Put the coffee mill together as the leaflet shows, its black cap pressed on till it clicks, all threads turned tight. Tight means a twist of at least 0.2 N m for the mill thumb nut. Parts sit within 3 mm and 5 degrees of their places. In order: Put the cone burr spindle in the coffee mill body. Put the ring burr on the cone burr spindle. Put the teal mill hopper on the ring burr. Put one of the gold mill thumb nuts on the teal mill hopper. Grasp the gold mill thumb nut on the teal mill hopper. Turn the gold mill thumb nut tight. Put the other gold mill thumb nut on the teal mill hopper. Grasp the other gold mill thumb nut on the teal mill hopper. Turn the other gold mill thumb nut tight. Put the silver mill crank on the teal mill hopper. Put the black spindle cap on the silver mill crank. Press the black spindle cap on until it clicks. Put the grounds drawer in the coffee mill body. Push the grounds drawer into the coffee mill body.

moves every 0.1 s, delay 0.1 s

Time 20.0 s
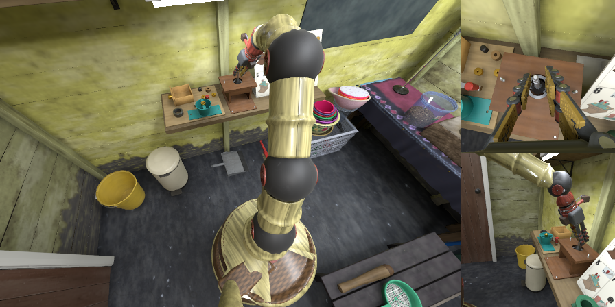C558 R512637465473582550588500547026e531547330

R509493482501500500540
R513490472500500500540
R510490465499499499540
R490495468497497498540
R466501474494496497540
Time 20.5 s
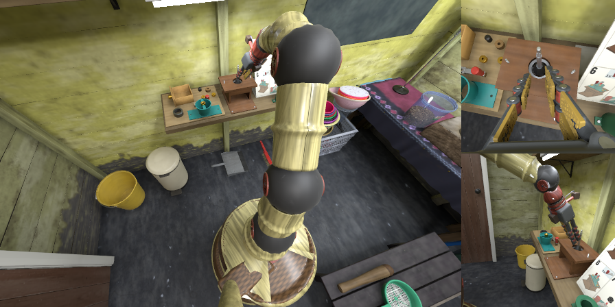C558 R516634452473582550588500548027e532541320

R452506480493495495537
R449506482493494495500
R449505482493494496500
R450504483493494496500
R450505483494494496500
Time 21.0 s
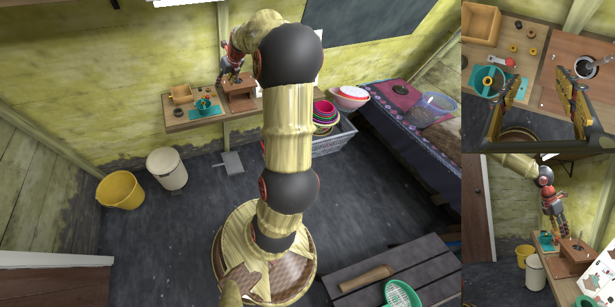C558 R491637442476590536583499556066e524540318

R450507483494494496500
R450509483494494496500
R450510484494494496500
R451511484494495496500
R452512484495495496500
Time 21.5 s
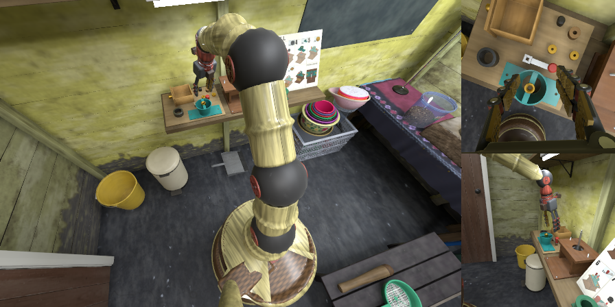C558 R464643434481595523576499565067e513544323

R452513484495494496500
R453513484495494495500
R457511486495495496500
R463509487496496497500
R472506490497497498500
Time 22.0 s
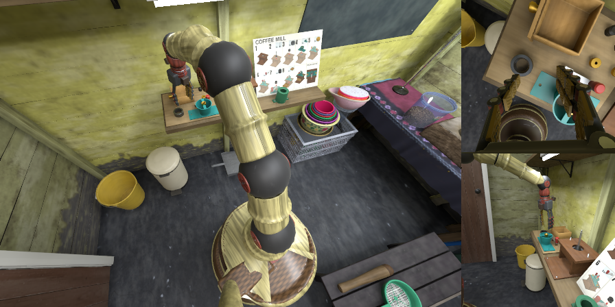C558 R439650427488598513570499572067e499551329

R481504493498497498500
R491501497
R498500498
hold
hold
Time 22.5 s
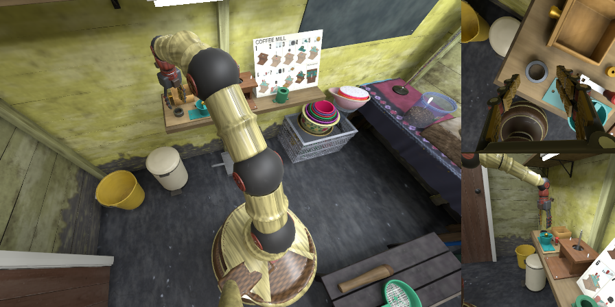C558 R432652424491599510567499574067e492555331

hold
hold
R502498500
R503498501
hold
hold
